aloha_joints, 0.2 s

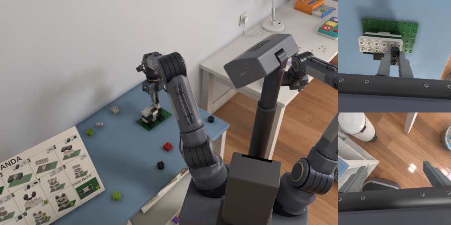R joints -11 21 16 96 -32 53 20, 509 -82 219, 37 13 -92, 33 -95 -1, 110. L joints 16 19 -25 88 -8 62 27, 393 501 123, 0 0 -100, 89 -45 0, 14. Torso joints 413. Base. Camera -766 27 1193, 69 24 -68, 30 -95 -3
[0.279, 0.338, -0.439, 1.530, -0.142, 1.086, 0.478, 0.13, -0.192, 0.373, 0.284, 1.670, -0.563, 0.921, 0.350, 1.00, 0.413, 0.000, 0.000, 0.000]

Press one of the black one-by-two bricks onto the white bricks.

[0.295, 0.340, -0.443, 1.534, -0.140, 1.075, 0.458, 0.00, -0.193, 0.373, 0.284, 1.670, -0.563, 0.921, 0.350, 1.00, 0.413, 0.000, 0.000, 0.000]
